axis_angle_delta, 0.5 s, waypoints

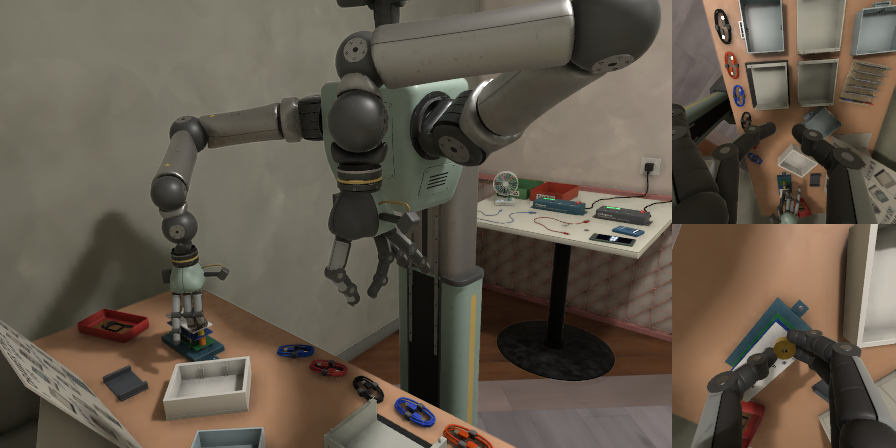R 471 -237 94, -2 -1 -100, 59 81 -2, 16, tips 0 -16 144, 23 12 144, 0 17 147, -23 80 145. L 415 323 346, 1 1 -100, 100 0 1, 18, tips 0 18 145, 23 -103 129, 0 -17 147, -23 -103 129. Base. Camera 814 805 645, -57 -76 -30, -79 61 -5

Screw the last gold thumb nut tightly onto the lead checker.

right position: -0.7 0.0 -0.1; rotation: -0.01 0.00 -1.00 65.5; gripper: 0.1; thumb: 0.0 0.9 -0.3; index: 0.0 -0.1 0.0; middle: 0.0 -0.9 -0.3; ring: 0.0 -0.2 0.1
left position: 0.0 0.0 0.0; rotation: -0.84 0.54 0.07 0.1; gripper: 1.8; thumb: 0.0 0.0 0.0; index: 0.0 0.0 0.0; middle: 0.0 -0.1 0.0; ring: 0.0 0.0 0.0
base: 0.0 0.0 0.0
